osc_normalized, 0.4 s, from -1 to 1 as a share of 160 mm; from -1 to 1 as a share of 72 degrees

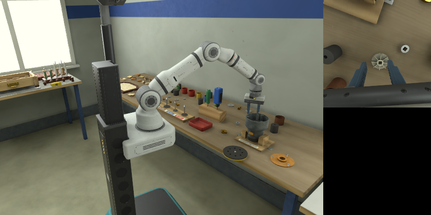R 713 -123 857, 1 0 -100, -57 82 -1, 44. Base. Camera -399 -1061 1484, 41 82 -39, 89 -46 -4

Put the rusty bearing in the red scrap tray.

[-0.338, -0.367, 0.515, 0.001, 0.003, 0.317, 0.21, 0.000, 0.000, 0.000]
